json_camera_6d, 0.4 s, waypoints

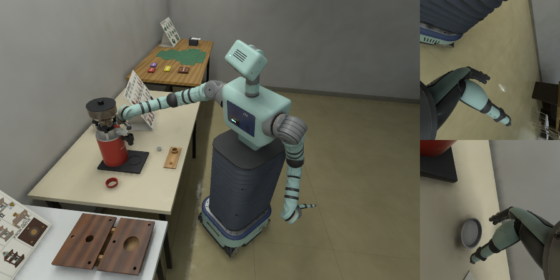R -602 -51 1408, -17 46 87, -95 16 -27, 80, tips 12 -7 104, 18 85 106, 4 86 105. L 567 375 1272, 98 -15 16, 12 -28 -95, 81, tips 13 10 103, 18 -89 104, 3 -90 105. Base. Camera 1633, 5 -78 -62
{"right": {"position": [-0.602, -0.051, 1.408], "rotation": [0.268, 0.872, -0.410, -0.948, 0.162, -0.274], "gripper": 0.080, "thumb": [0.012, -0.007, 0.104], "index": [0.018, 0.085, 0.106], "middle": [0.004, 0.086, 0.105]}, "left": {"position": [0.567, 0.375, 1.272], "rotation": [-0.187, -0.948, 0.259, 0.115, -0.282, -0.952], "gripper": 0.081, "thumb": [0.013, 0.010, 0.103], "index": [0.018, -0.089, 0.104], "middle": [0.003, -0.090, 0.105]}, "base": [0.000, 0.000, 0.000]}

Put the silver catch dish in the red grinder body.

{"right": {"position": [-0.602, -0.039, 1.417], "rotation": [0.266, 0.873, -0.409, -0.948, 0.160, -0.276], "gripper": 0.080, "thumb": [0.012, -0.007, 0.104], "index": [0.018, 0.086, 0.106], "middle": [0.004, 0.086, 0.105]}, "left": {"position": [0.568, 0.375, 1.272], "rotation": [-0.181, -0.950, 0.253, 0.117, -0.277, -0.954], "gripper": 0.081, "thumb": [0.013, 0.010, 0.103], "index": [0.018, -0.089, 0.104], "middle": [0.003, -0.090, 0.105]}, "base": [-0.001, 0.000, 0.000]}
